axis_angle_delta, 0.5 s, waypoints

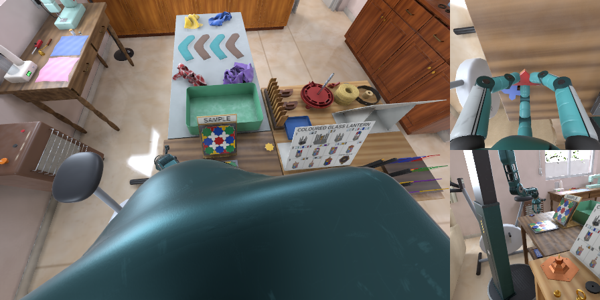R 443 164 49, 0 0 -100, -81 -59 0, 15, tips 0 -18 151, 15 9 151, -10 6 152. Base. Camera 85 -23 909, 37 -16 -91, -40 -92 0

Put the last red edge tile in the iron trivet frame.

position: -7.0 -10.6 0.6; rotation: -0.04 -0.02 1.00 1.9; gripper: 0.0; thumb: 0.0 0.7 -0.2; index: -0.8 -0.4 -0.4; middle: 1.1 -0.7 -0.6
base: 0.0 0.0 0.0
